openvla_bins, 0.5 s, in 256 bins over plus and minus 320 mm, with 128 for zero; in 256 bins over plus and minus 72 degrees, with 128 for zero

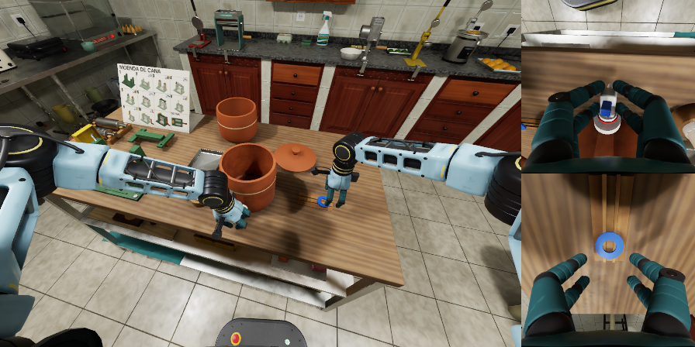R 257 78 672, 7 68 73, 23 -72 65, 57, tips 19 -36 131, 19 37 131, -19 37 131, -19 -36 131. L -82 156 622, 13 55 83, -97 -13 23, 9, tips 19 13 130, 19 -12 128, -19 -17 130, -19 17 131. Base. Camera 614, 0 -67 -74

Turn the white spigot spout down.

128 128 128 128 128 128 129 128 128 128 128 128 128 128 128 128 128 128 128 128 127 129 128 128 128 0 128 124 126 128 133 125 128 134 125 128 122 124 128 128 128
